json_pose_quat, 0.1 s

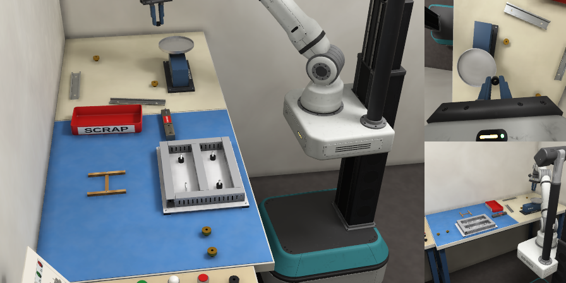R 594 -343 1057, -2 13 -99, 98 18 0, 17. Base. Camera 821 1727 1959, -17 -80 -57, -98 20 0
{"arm": {"position": [0.594, -0.343, 1.057], "rotation": [0.049, -0.640, -0.766, -0.042], "gripper": 0.017}, "base": [0.000, 0.000, 0.000]}

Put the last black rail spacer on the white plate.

{"arm": {"position": [0.597, -0.278, 1.078], "rotation": [0.054, -0.653, -0.754, -0.044], "gripper": 0.000}}
